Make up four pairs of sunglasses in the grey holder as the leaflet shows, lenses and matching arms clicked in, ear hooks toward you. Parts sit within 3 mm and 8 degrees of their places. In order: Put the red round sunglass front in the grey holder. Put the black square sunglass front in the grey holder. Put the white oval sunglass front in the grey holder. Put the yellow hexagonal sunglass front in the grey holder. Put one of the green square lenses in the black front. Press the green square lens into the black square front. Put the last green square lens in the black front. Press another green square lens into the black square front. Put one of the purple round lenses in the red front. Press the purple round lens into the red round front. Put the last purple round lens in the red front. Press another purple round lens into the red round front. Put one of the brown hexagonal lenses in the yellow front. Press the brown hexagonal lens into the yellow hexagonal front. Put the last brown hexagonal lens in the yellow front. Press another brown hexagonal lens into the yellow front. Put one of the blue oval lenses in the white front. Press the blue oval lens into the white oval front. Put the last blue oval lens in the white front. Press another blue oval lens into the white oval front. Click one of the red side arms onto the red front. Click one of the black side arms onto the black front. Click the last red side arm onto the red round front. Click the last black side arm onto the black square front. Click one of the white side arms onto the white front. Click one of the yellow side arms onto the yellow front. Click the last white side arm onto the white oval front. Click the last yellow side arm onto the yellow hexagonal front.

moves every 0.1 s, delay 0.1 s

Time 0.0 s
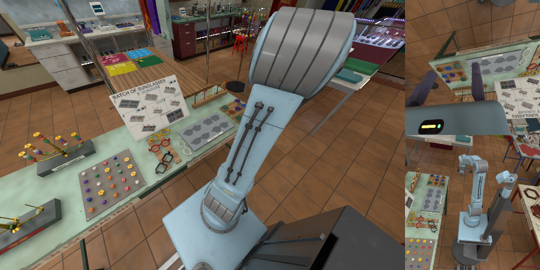C549 R567600367500600500420500440072e531518302 E463550

hold
B500499497
B500496488
B500492477
B500489465
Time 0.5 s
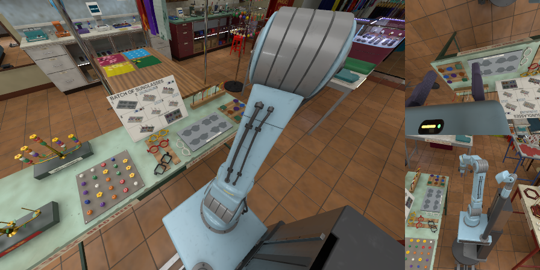C549 R567600367500600500420500440072e530518301 E463550

B501486454
B501483445
B502480438
B504478432
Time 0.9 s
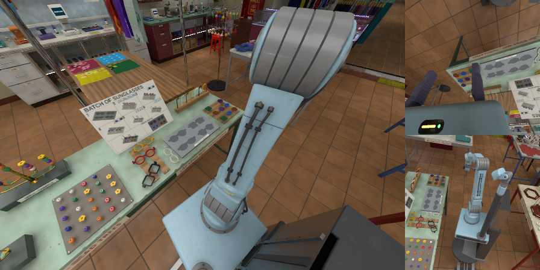C549 R567600367500600500420499440072e530518302 E463550

B504477427
B504483423
B502494423
B500501424
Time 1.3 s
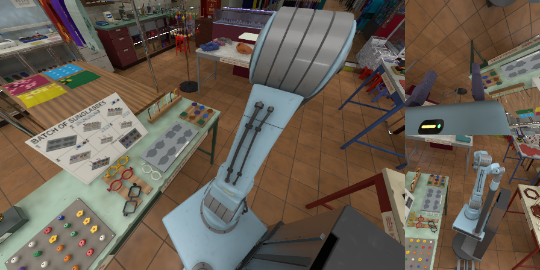C549 R567601367499600499420499440072e531518301 E463550

B500502425
B499500429
B500499437
B501500444
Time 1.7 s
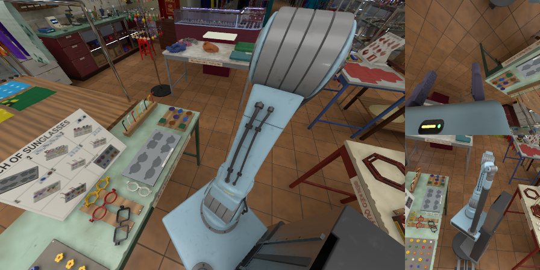C549 R567600367499600500420499440072e530518302 E463550

B500500454
B500500463
B500500474
B500500485
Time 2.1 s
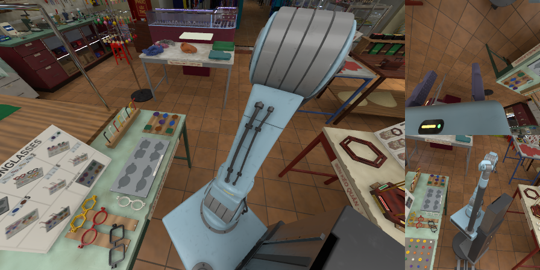C549 R567600367500600500420499440072e531518301 E463550

hold
hold
hold
hold
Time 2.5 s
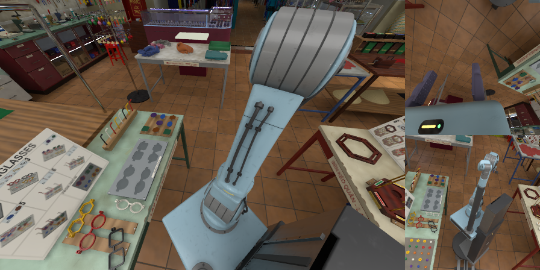C549 R567600367500600500420499440072e530518302 E463550

hold
E506500
E527498
E559496
E592493
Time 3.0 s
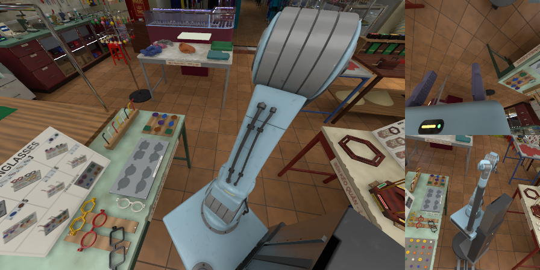C549 R575600363500600500416499445072e535518300 E466549

E618492
E631491
E629491
E611492
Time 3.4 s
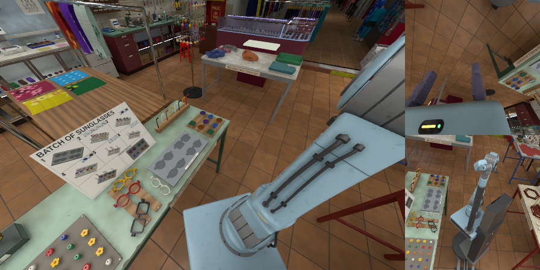C547 R623601319500600500401499485072e560519278 E490548

E581494
hold
hold
hold
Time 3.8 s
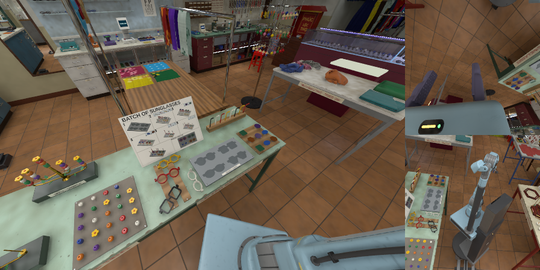C546 R648602262499600500403499526072e574520249 E514546

hold
hold
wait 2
R500501500
R500507500e500507500
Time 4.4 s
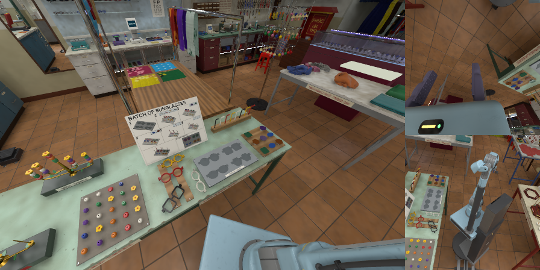C546 R649602260499600500404500527072e574520248 E515546

R500515500e500515500
R500521500e500520500
R500526500e502521500
R500525500e502521500
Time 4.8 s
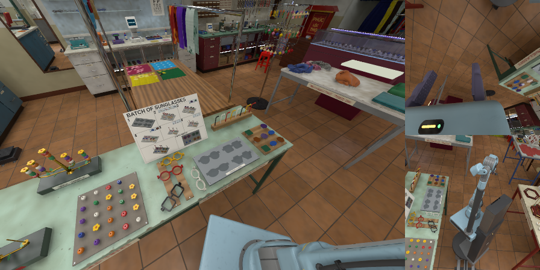C546 R649603260499600500404499527072e575520248 E515546

R500521500e500520500
R500519500e499520500
R500519500e499520500
R500516500e498520500
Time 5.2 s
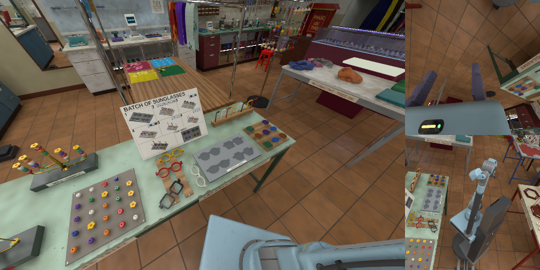C546 R649603260499600500404499527072e575520248 E515546

R500508500e497515500
hold
hold
hold
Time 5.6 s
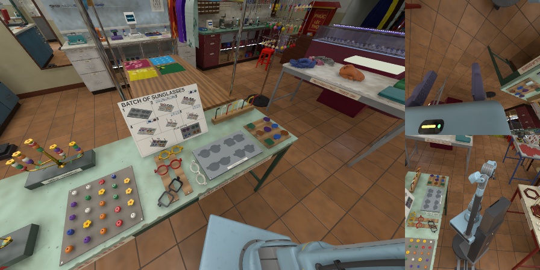C546 R649601260499600500404500527072e574520248 E515546

hold
R492502511500498500500
R484503523500496500500
R473503535500494500500
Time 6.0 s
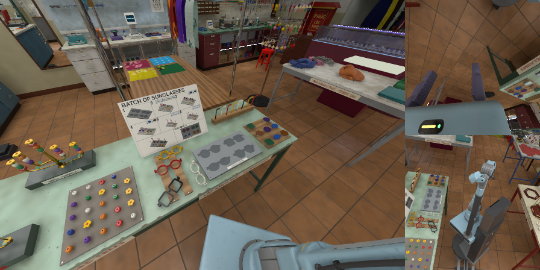C546 R645602265499600500403499524072e572519249 E515546

R467505541500492500460
R460506542500492500460
R455508541500492500460
R450508537500492500466
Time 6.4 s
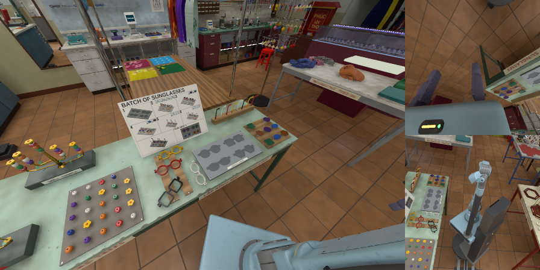C546 R631604280500600500401500514057e565518251 E515546

R448509533500493500500
R445510528501493500500
R445510525501493500500
R443510522500494501500
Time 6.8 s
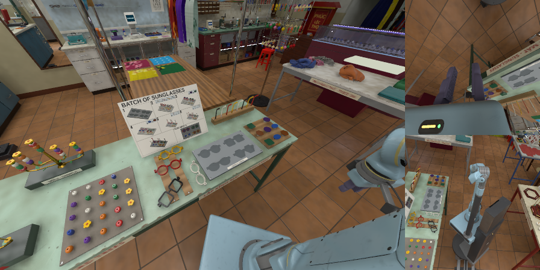C546 R605609296500600500400500501030e550517251 E515546

R442510519500494501500
R441510515500494500500e473501494
R441510512500494500500e474502493
R443510513501495501500e481502493
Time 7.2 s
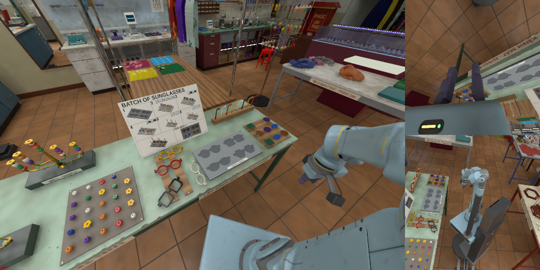C546 R580613303500600499400500492030e539518248 E515546

R444510517501495501500e491501496
R448511526500495500500e508499507
R453511533500495501500
R456510536500495501500
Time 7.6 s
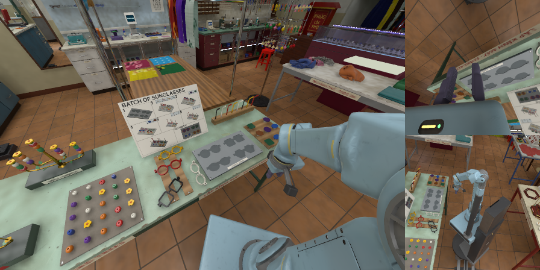C546 R557618313501600499401500484030e542517250 E515546

R458509535501495501500
R459509532501495501500
R459510528500496501500
R458510526500496501500
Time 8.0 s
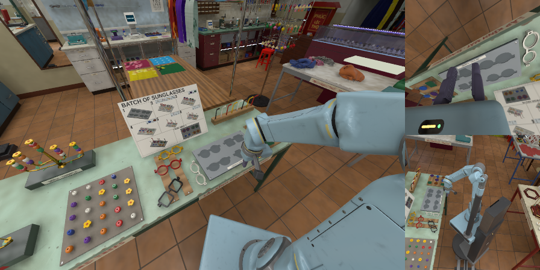C546 R539622327500600499403500477030e561520268 E515546

R457510524501496501500e514515548
R456510522501496501500
R452511521500496500500
R447512519500495500500
